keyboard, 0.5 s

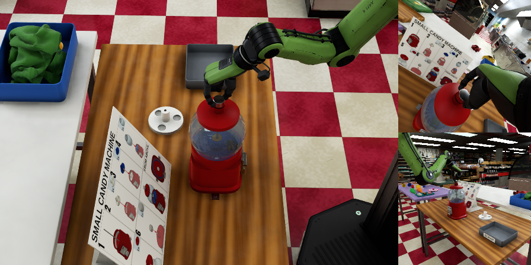R 61 1082 1012, 0 100 0, -100 0 6, 7, tips 1 31 124, 28 62 126, 6 45 70, -10 41 62. Base. Camera 1406, 1 77 64, 100 -1 0

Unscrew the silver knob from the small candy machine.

> z6 thumb -7 -23 3 index 5 21 5 middle 0 0 1
